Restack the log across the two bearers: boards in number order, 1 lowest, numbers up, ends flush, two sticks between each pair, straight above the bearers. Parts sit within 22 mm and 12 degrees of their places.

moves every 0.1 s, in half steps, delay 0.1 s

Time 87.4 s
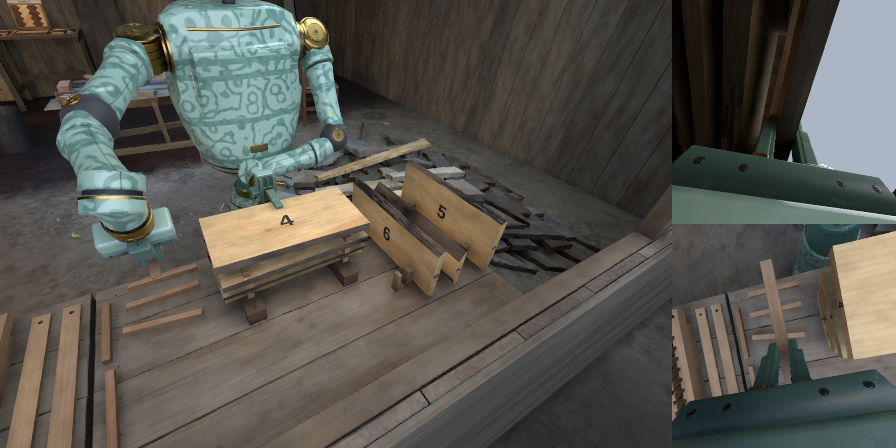C538 R415612366480591536587500549015e383558406 L469622422549501413501400499020e502606507

L500494502494498497500
L500496502494496497500
L498500502494496497500
L498506502496496497500
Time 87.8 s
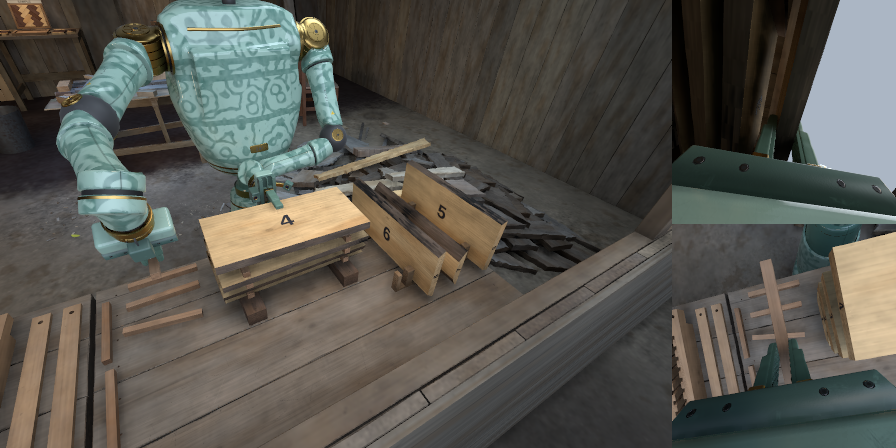C538 R415612366480591536587500549015e383558406 L469622422550500413500400500020e501606507

L500512500496496497500
L500516500
L500516502
L500510502
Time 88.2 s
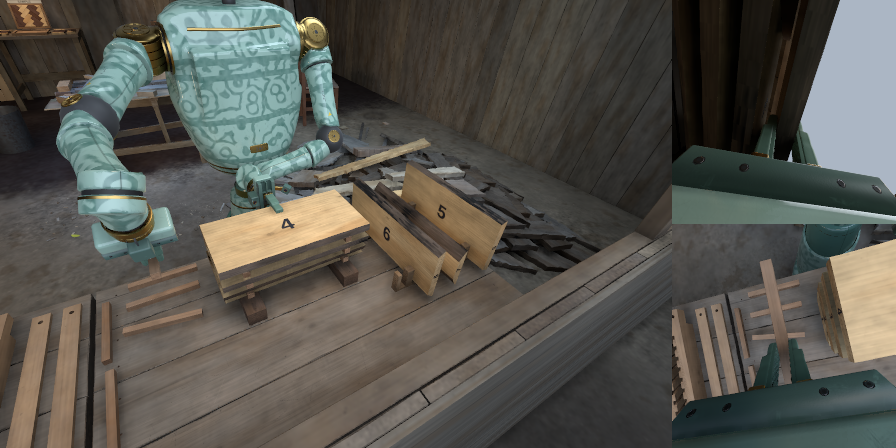C538 R415612366480591536587500549015e383558406 L469625422552500415500400500020e498607507

L500506502
hold
hold
L500496500496500497500
hold
